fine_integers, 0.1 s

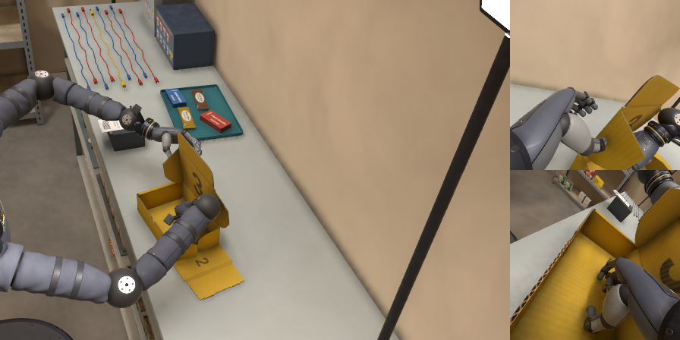R 606 -54 4, 1 3 -100, -10 99 3, 34, tips 14 13 110, 15 81 113, 6 44 74, -10 40 66, -21 39 60. L 650 92 162, 12 -91 -40, -97 -3 -22, 55, tips 12 -13 124, 21 -82 125, 4 -83 125, -13 -83 122, -27 -84 109. Base. Camera 215 -1194 1260, 36 68 -64, 92 -39 10
60552,-5403,409,-1517,31273,457,3397,1376,1342,11027,1494,8089,11272,622,4389,7405,-981,4046,6646,-2113,3868,5985,65033,9161,16247,14773,-16526,11955,5472,1230,-1290,12396,2073,-8248,12510,380,-8275,12484,-1257,-8299,12184,-2740,-8395,10921,0,0,0

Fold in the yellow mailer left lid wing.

60626,-5631,-1689,-1540,31389,-52,4061,1294,1231,11135,1496,9274,11673,600,4354,7364,-983,4050,6644,-2088,3863,5990,65656,8171,15734,14812,-16473,11928,3643,1630,-2990,12297,2073,-7348,12510,380,-7875,12484,-1257,-7763,12183,-2744,-7969,10919,2,0,-4
